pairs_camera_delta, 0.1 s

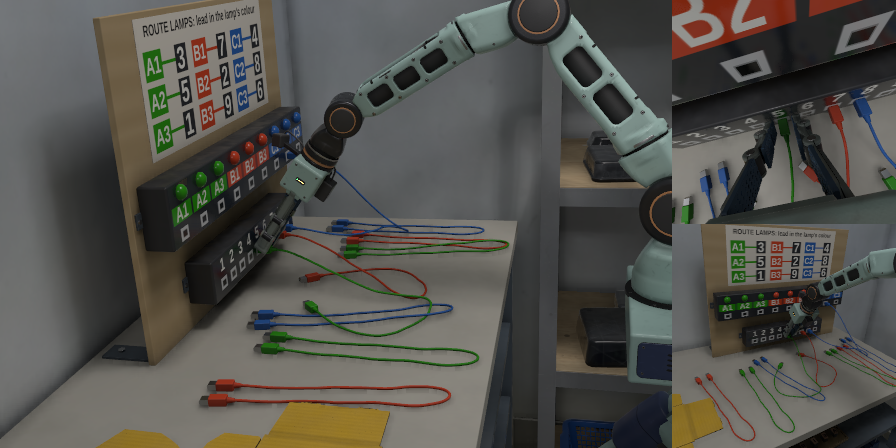R -124 26 1457, -50 75 42, 27 -33 90, 27. Base. Camera 570, -7 -95 -32

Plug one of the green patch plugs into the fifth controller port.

position x=+0 y=+0 z=-1 rotation rx=+0.1 ry=-0.1 rz=+0.3 grip=+1 | base forward=+0 left=+0 turn_left=+0.0
